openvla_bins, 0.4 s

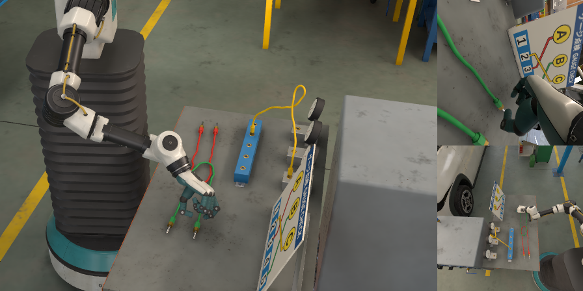R -58 206 1682, -11 99 3, 99 12 -11, 16, tips 17 25 106, 17 68 108, 6 44 74, -10 40 66, -22 39 59. Base. Camera 1214, 3 -80 -60

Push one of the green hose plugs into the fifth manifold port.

127 130 128 118 126 128 42 128 128 128 128 128 128 128 128 128 128 128 128 128 128 128 128 128 128
